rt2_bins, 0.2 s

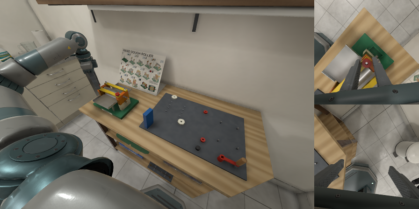R 405 -444 185, 0 0 -100, -69 -72 0, 128. L 439 656 159, 0 0 -100, 62 78 0, 34. Base. Head 29 44. Camera 125 40 546, 63 35 -70, 49 -87 0

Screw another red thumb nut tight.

0 128 128 128 128 128 128 0 128 128 128 128 128 128 188 128 128 128 128 128
